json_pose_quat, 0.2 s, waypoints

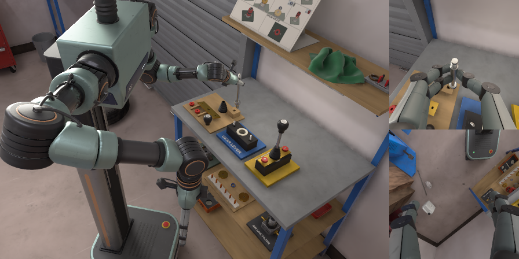R 394 -407 380, 0 0 -100, 0 100 0, 126, tips 0 -75 146, 12 74 147, -12 74 147. L 454 460 248, 40 69 -60, 86 -50 0, 5, tips 0 12 145, 12 -11 147, -12 -9 146. Base. Camera 495 -892 1152, -13 72 -68, 98 20 2
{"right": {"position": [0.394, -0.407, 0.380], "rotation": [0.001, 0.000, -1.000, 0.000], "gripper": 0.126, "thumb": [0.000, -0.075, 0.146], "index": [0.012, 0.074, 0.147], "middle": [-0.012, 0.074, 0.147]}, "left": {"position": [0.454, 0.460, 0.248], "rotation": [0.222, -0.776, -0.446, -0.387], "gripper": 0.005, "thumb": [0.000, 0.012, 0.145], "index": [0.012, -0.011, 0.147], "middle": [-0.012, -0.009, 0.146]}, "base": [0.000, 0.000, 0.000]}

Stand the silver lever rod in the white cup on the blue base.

{"right": {"position": [0.394, -0.408, 0.380]}, "left": {"position": [0.458, 0.442, 0.254], "rotation": [0.187, -0.812, -0.391, -0.390], "gripper": 0.000, "thumb": [0.000, -0.001, 0.140], "index": [0.012, 0.000, 0.142], "middle": [-0.012, -0.002, 0.143]}}
